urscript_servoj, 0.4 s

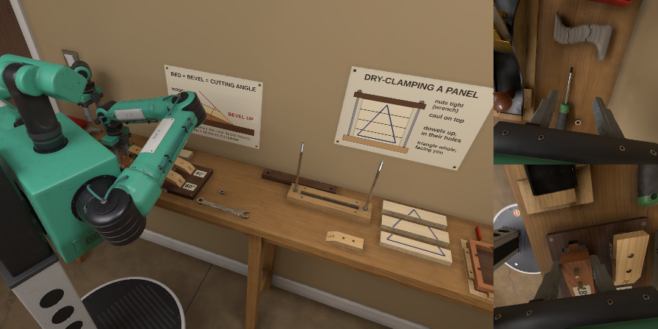R joints 104 -21 -101 92 -77 74 -2, 327 258 75, 0 0 -100, 93 37 0, 43. L joints 77 101 -70 121 95 -94 -48, 373 536 139, 1 0 -100, 93 36 1, 54. Torso joints 598. Base. Camera -112 -822 885, 59 52 -62, 68 -73 2
servoj([1.8217, -0.3705, -1.7674, 1.5979, -1.3360, 1.2839, -0.0374]) # right
rq_move(155) # right
servoj([1.3406, 1.7572, -1.2238, 2.1124, 1.6639, -1.6427, -0.8319]) # left
rq_move(130) # left
set_torso([0.598])
set_base([0.000, 0.000, 0.0000])

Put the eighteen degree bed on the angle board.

servoj([1.8087, -0.3699, -1.7798, 1.6042, -1.3501, 1.2630, -0.0222]) # right
rq_move(178) # right
set_base([0.000, 0.000, 0.0001])
